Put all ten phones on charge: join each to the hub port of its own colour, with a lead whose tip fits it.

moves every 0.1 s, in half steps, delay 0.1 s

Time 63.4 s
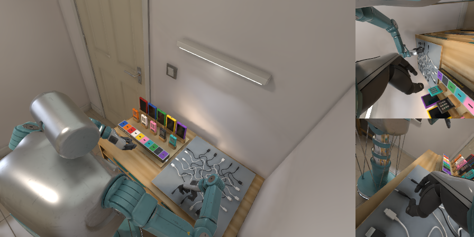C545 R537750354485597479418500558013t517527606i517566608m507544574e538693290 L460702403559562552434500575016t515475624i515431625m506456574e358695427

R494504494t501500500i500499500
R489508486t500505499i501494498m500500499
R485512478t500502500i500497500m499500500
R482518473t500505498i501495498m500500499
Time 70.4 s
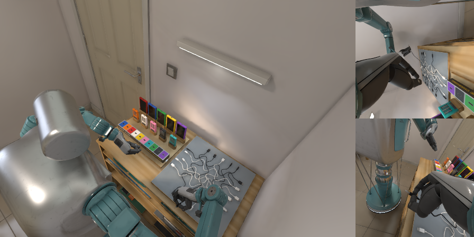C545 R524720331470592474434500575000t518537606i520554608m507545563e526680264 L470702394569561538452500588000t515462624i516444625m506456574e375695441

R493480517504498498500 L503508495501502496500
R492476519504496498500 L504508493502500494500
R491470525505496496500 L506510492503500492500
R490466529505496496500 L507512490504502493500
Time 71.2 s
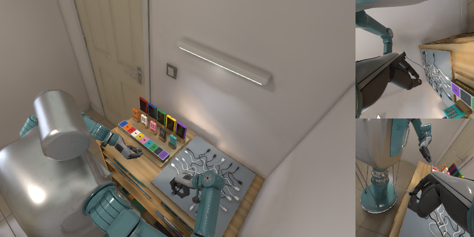C545 R520707342477595478430499571000t518537606i520554608m507545563e530682273 L472706391575553539454500589000t515462624i516444625m506456574e374701436

R482440545509494494500 L512520486506504487500
R481434547510492492500e523486556 L511522483506502484500
R479428546511492491500e525472556 L511522481506502484500
R477422545512494489500t502511494i502489492e523468559 L511524481507504486500
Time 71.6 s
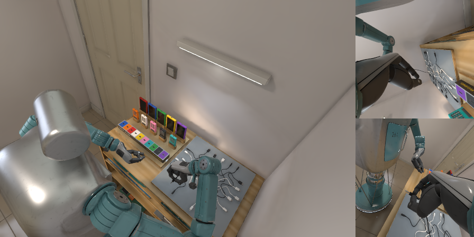C545 R517695352484597483426499568000t518537606i520554608m507545563e534682284 L475710388581544539456501590000t515462624i516444625m506456574e372706432

R477420542514496490500t502510495i502490493e520460552 L512524482507504486500
R477418538514496490500e519456551 L514524483507504486500
R476416532515496488500e516456552 L512524482507504486500
R476416529516496487500t501513493i503488492e513446545 L514522483507504486500
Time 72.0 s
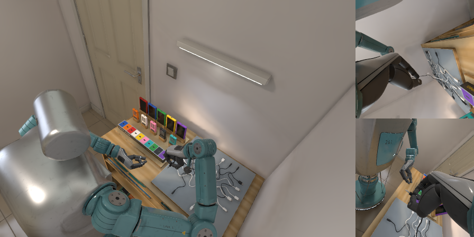C545 R512678361493599492424500564000t519536606i519554608m507545563e539673296 L478715384586533539459501591000t515462624i516444625m506456574e369712426

R476416525516496487500t501515491i503486490e509442540 L516522484506502484500
R477416520515498488500t502517489i504484488 L514522483506502484500
R477420516515498488500t502519488i504482486e503448538 L511522483506502487500
R479426513514500490500t503521486i505480484e503442521 L511520488506504487500
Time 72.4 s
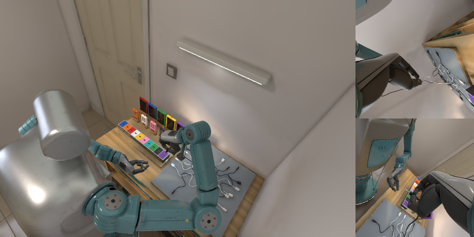C545 R507657367504600504422500562000t519537606i519554608m507545563e541659308 L482719380590520538461501592000t515462624i516444625m506456574e367718418

R480430508514500490500t502522485i505479483e501444517 L511518488505504489500
R482434505514500490500e498452518 L509516487505502489500
R483440503513500492500t502522485 L508512488504502491500
R484446502510500492500 L507512490504502493500
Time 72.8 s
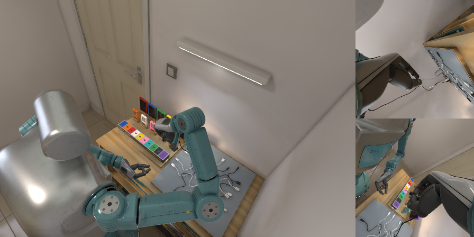C545 R503644369510599513422500562000t519537606i519553608m507545563e541650311 L484722377592512537463501593000t515462624i516444625m506456574e367720414

R486454500510500492500e495460504 L506512494503500495500
R488462499509502494500e496460492 L504510493502500494500
R492468497508502496500t502519488i504482486e496472495 L504506493502502494500
R494474498505500496500t501515491i503485489m500501498e497480501 L503506495502502497500
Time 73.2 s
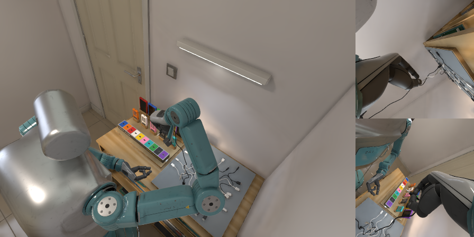C545 R500634370516597520422500563000t519537606i519554608m507545563e540642312 L485724376593506537463500593000t515462624i516444625m506456574e366722409

R494482501504500498500t501511494i503488492 L503504499
R496490502502500497500t500509495i502490493 L501504498501500498500
R499494502501500498500m500500501
R500498500
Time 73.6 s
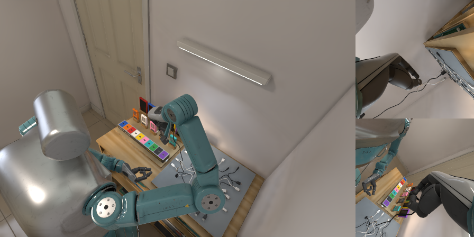C545 R499630370518596523422500563000t519537606i519554608m507546561e539639313 L485725375593504536464500593000t515462624i516444625m506456574e366723408

hold
hold
hold
hold
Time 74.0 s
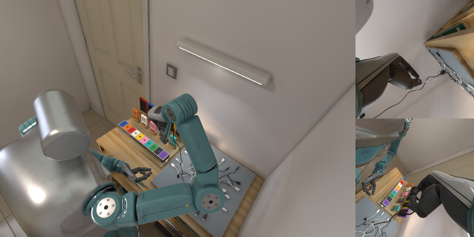C545 R499630370518596523422500563000t519536606i519554608m507546562e539638313 L485725375593503536464500593000t515462624i516444625m506456574e366723408

hold
hold
hold
hold
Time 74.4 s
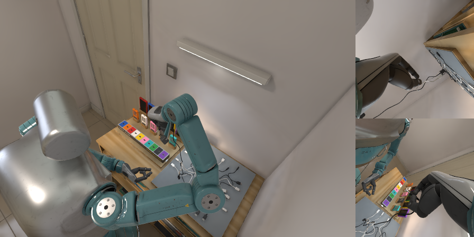C545 R499630370518596523422500563000t519536606i519554608m507546562e539638313 L485725375593503536464500593000t515462624i516444625m506456574e366723408

hold
hold
hold
hold
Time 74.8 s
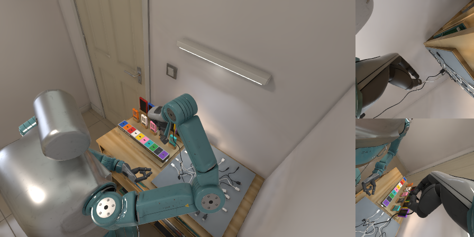C545 R499630370518596523422500563000t519536606i519554608m507546562e539638313 L485725375593503536464500593000t515462624i516444625m506456574e366723408

hold
hold
hold
hold
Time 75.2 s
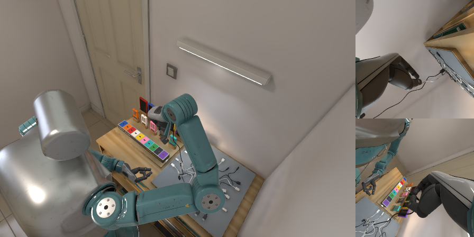C545 R499630370518596523422500563000t519536606i519554608m507546562e539638313 L485725375593503536464500593000t515462624i516444625m506456574e366723408

hold
hold
hold
L501500498
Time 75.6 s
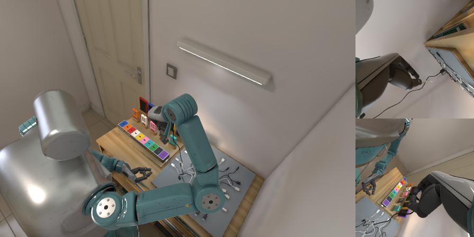C545 R499630370518596523422500563000t519536606i519554608m507546562e539638313 L485725375593503536464500593000t515462624i516444625m506456574e366723408

R504500498 L506500499 B499500503
R509500497500502500500 L508500498500502500500 B497500506
R513500495500504500500 L514500497500504500500 B495501510
R516498491500506500500 L518498495500506500500 B493501513
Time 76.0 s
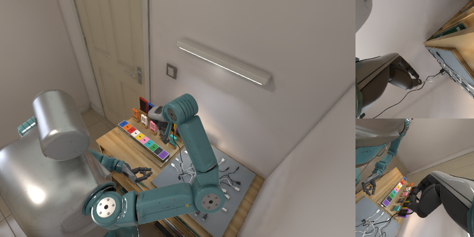C545 R500630370518596523422500563000t519536606i519554608m507546562e539639313 L486726375593504536464500593000t515462624i516444625m506456574e366723407

R520498492500508500500 L521500495500508500500 B492501515
R525500489500508500500 L523500495500508500500 B491501517
R527500487500508500500 L528500493500508500500 B490501519
R527500488500508500500 L530500493500508500500 B489501521
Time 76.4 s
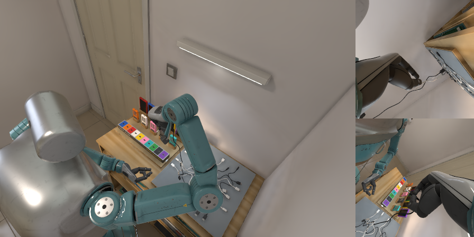C545 R500630369518596523422500563000t519536606i519554608m507546562e538640314 L486725375593503536464500593000t515462624i516444625m506456574e365721406

R527500488501508498500 L531500493500510500500 B489501522
R530500488501510498500 L530500491500510500500 B489501522
R530500489500510500500 L531500494500508500500 B489501521
R526500488500508500500 L529500494500508500500 B490501520
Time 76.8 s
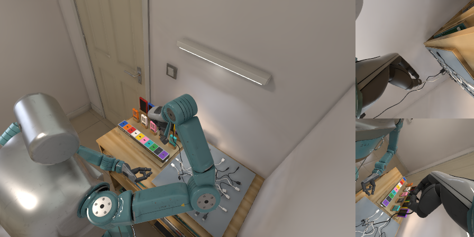C545 R500630370518596523422500563000t519536606i519554608m507546562e536641314 L486726375593503536464500593000t515462624i516444625m506456574e364719403

R523500489500508500500 L527498494500508500500 B490501518
R522500491499506499500 L522500496499508501500 B491501516
R520500491499506499500 L518500495500506500500 B493501514
R514498494500504500500 L514500497500504500500 B495501511
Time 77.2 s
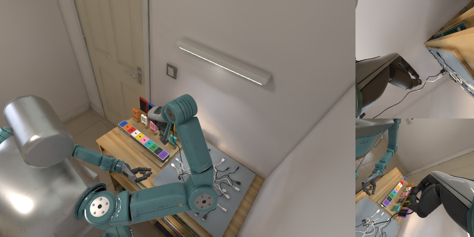C545 R499630369518596523422500563000t519536606i519554608m507546562e535641314 L485725375593503536464500593000t515462624i516444625m506456574e364717401

R510500499500504500500 L511500497 B496500507
R507500499 L507500499500502500500 B498500504
hold
hold
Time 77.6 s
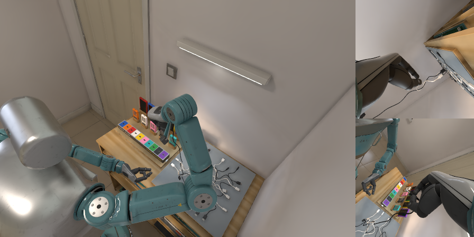C545 R500629369519596523422500563000t519536606i519554608m507546562e534641315 L486725374593503536464500593000t515462624i516444625m506456574e364716400

hold
hold
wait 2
R501508501 L493496504499498501500
R501516501e504504482 L484492507497496506500
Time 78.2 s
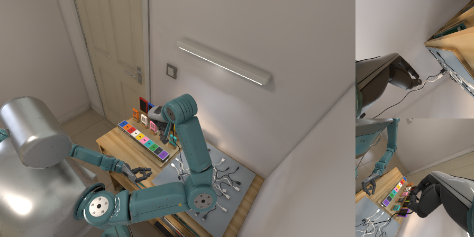C545 R500630370519596523422500563000t519536606i519554608m507546562e534641315 L486725375593503536464500593000t515462624i516444625m506456574e364716400

R501530504e507510470 L472484514494492511500
R503544509e507520468 L460474520491488517500
R506560511 L447468527490482521500
R506570514 L439462532487480524500
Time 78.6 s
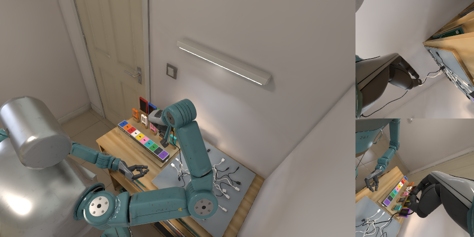C545 R500636370519596523422500563000t519536606i519554608m507546562e535644310 L480722377590512541459501591000t515462624i516444625m506456574e359713404

R503574511 L433462535486480525500
R501576513 L430462541487480524500
R497576514 L430464549489482520500
R489574514 L432466556489484517500
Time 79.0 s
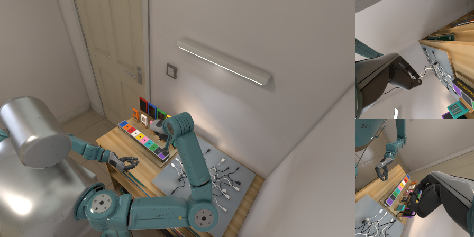C545 R501651373519596523423500563000t519536606i519554608m507546562e536652303 L465715385580532551446501584000t515462624i516444625m506456574e350706412

R483574514 L430468563493488513500
R479572515 L429472570494490508500
R472566517 L430476572494492506500
R467558518 L433480569496494504500
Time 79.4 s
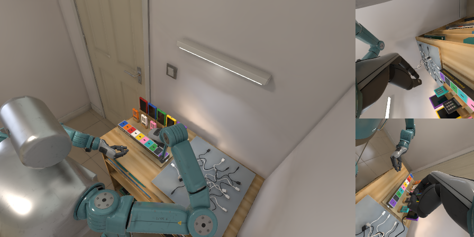C545 R498667377519596522422500563000t519536606i519554608m507546562e536657299 L450709399571543556438500578000t515462624i516444625m506456574e336694419

R460546522 L440484565499496504500
R455532525 L447490560
R447518529t500509495i503489492 L454498553501502499500
R443508531 L459504546503504497500
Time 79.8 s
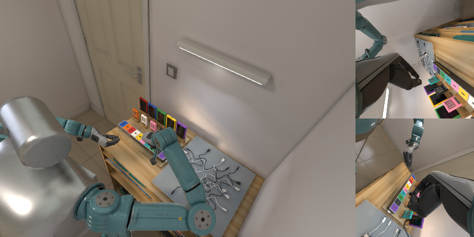C545 R488678382519596522423500563000t519536606i519554608m507546562e535662307 L435705414568545557436500577000t515462624i516444625m506456574e316677419

R439504532 L460506545503504497500
R440502531 L463506542503506497500
R446500528 L467506538501504496500
R453498527 L473506535501504496500
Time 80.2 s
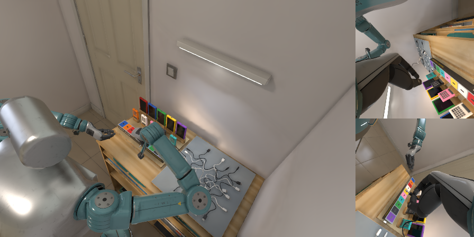C545 R477679388519596522422501563000t519536606i519553608m507546562e533664319 L428706422571543556438500579000t515462624i516444625m506456574e310668418

R456496524501500501500 L473504532503504497500
R456490524 L473502532503502497500
R457478525 L476504527501502499500
R463466525 L483506520
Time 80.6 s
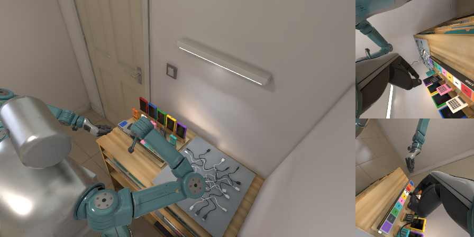C545 R466677394518596523422500563000t519536606i519553608m507546562e528663334 L422707430574539555440501580000t515462624i516444625m506456574e309652419

R469460522 L490504510501502501500
R472454522 L496502504
R473450521
R474450520
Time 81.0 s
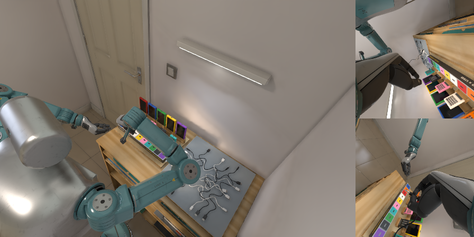C545 R459668399518596523422500563000t519536606i519553608m507546562e523656344 L420707432575539554441500581000t515462624i516444625m506456574e310649419

R476454518
R480460517
R484470513
R489480508
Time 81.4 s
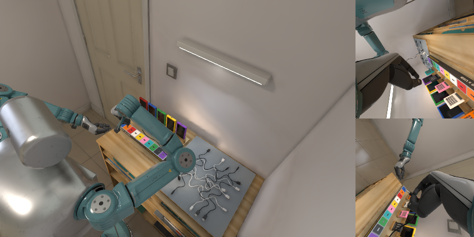C545 R455660402518596522422500563000t519536606i519553608m507546562e519651349 L420707432574539554441500581000t515462624i516444625m506456574e310649419

R494488506
R497494503
hold
hold
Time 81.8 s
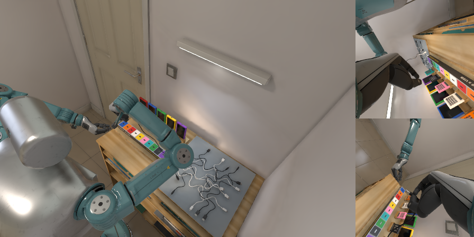C545 R453657404518596523422500563000t519536606i519553608m507546562e518649351 L420707432574539554441500581000t515462624i516444625m506456574e310649419

hold
hold
hold
hold
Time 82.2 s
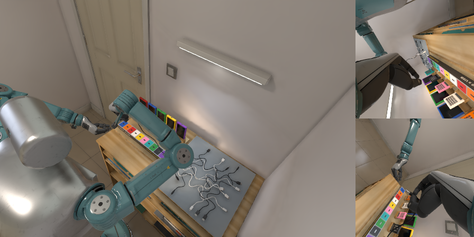C545 R453657404518596523422500563000t519536606i519553608m507546562e518649351 L420707432574539554441500581000t515462624i516444625m506456574e310649419

hold
hold
hold
hold
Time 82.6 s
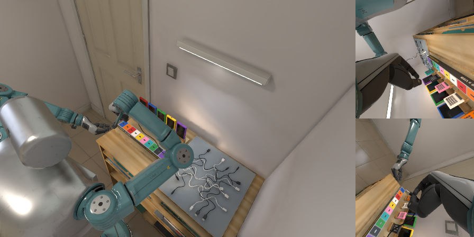C545 R453657404518596523422500563000t519536606i519553608m507546562e518649351 L420707432574539554441500581000t515462624i516444625m506456574e310649419

hold
hold
Le494508497
Le492518494
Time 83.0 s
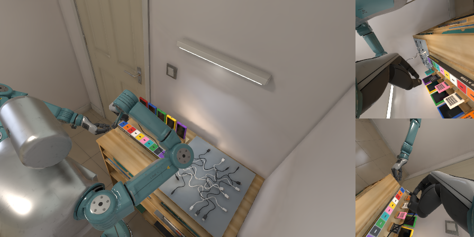C545 R453657404518596523422500563000t519536606i519553608m507546562e518649351 L420707432574539554441500581000t515462624i516444625m506456574e310649419

Le490522493
Le490520493
Le490520493
hold
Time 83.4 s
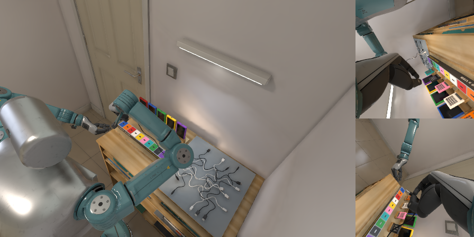C545 R453657404518596523422500563000t519536606i519553608m507546562e518649351 L420708432574539554441500581000t515462624i516444625m506456574e308653418

Le493520493
hold
Le493520493
hold
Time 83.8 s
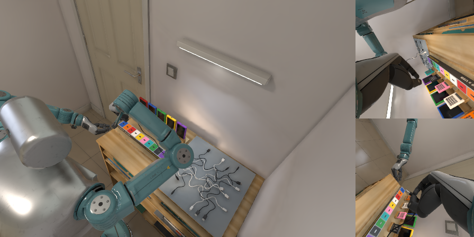C545 R453657404518596523422500563000t519536606i519553608m507546562e518649351 L420707432574539554441500581000t515462624i516444625m506456574e306658416

Le493518493
hold
Le493518493
L501500499
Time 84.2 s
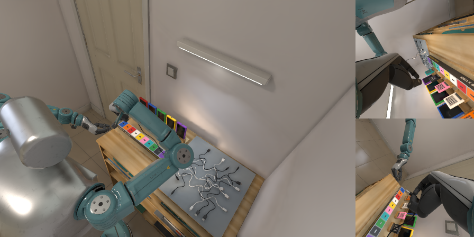C545 R453657404518596523422500563000t519536606i519553608m507546562e518649351 L420707432574539554441500581000t515462624i516444625m506456574e305660415

Le493518493
Le493524490
Rt499509496 Le493524490
Le496526490
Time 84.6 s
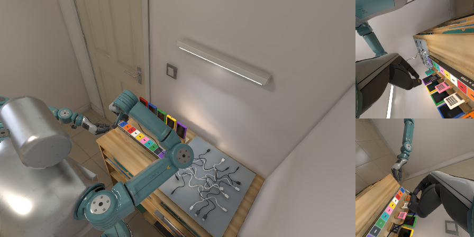C545 R453657404518596523422500563000t519536606i519553608m507546562e518649351 L420707432574539554441500581000t515462624i516444625m506456574e304664414

Le494528489
Le494526489
hold
hold
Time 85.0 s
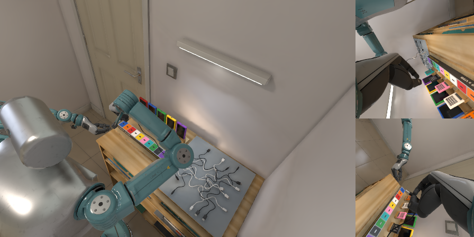C545 R453657404518596523422500563000t518536606i519553608m507546562e518649351 L420708432574539554441500581000t515462624i516444625m506456574e303670411

hold
hold
L501496501500500497500
L507490501500498494500
L511482503500498492500
